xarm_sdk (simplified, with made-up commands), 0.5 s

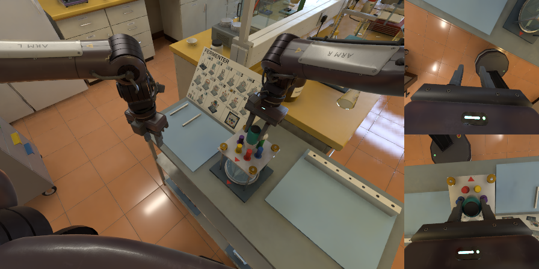R 555 -25 272, -23 12 -97, 48 88 0, 41. L 431 279 271, 0 0 -100, -19 -98 0, 37. Base. Camera 130 24 750, 60 18 -78, 29 -96 0
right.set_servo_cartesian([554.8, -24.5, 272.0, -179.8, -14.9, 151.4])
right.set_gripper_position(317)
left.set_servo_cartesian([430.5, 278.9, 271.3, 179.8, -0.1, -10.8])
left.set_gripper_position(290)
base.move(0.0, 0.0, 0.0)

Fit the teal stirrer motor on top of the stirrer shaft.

right.set_servo_cartesian([554.7, -24.3, 260.8, -179.8, -14.9, 151.4])
right.set_gripper_position(241)
left.set_servo_cartesian([430.2, 278.9, 271.4, 179.8, -0.1, -10.8])
base.move(0.0, -0.1, 0.0)
